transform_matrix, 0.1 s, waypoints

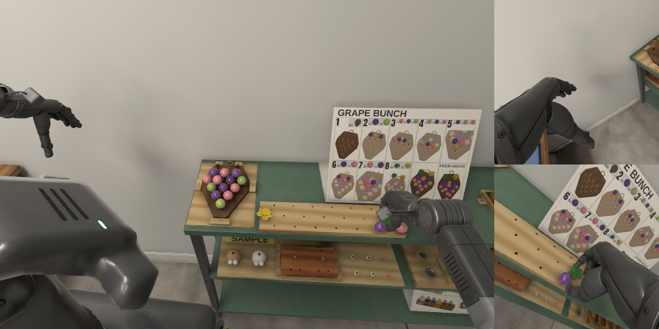R 450 -521 73, 9 0 -100, 99 6 9, 23, tips 15 20 125, 15 73 125, 6 43 74, -10 40 66, -22 39 60. L 465 331 291, 0 0 -100, -100 0 0, 96, tips 15 12 123, 21 -106 124, 4 -106 125, -13 -107 122, -28 -104 102. Base. Camera -26 -205 714, 71 10 -70, 11 -99 -2
right matrix: -0.060 0.994 0.087 0.450 0.998 0.060 0.004 -0.521 -0.001 0.087 -0.996 0.073; gripper: 0.023; thumb: 0.015 0.020 0.125; index: 0.015 0.073 0.125; middle: 0.006 0.043 0.074; ring: -0.010 0.040 0.066; little: -0.022 0.039 0.060
left matrix: -0.002 -1.000 0.001 0.465 -1.000 0.002 -0.003 0.331 0.003 -0.001 -1.000 0.291; gripper: 0.096; thumb: 0.015 0.012 0.123; index: 0.021 -0.106 0.124; middle: 0.004 -0.106 0.125; ring: -0.013 -0.107 0.122; little: -0.028 -0.104 0.102
base: 0.000 0.000 0.000

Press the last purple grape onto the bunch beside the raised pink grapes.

right matrix: -0.059 0.995 0.086 0.450 0.998 0.059 0.003 -0.521 -0.002 0.086 -0.996 0.072; thumb: 0.015 0.021 0.125; middle: 0.006 0.044 0.074; ring: -0.009 0.040 0.066
left matrix: -0.002 -1.000 0.001 0.465 -1.000 0.002 -0.003 0.331 0.003 -0.001 -1.000 0.290
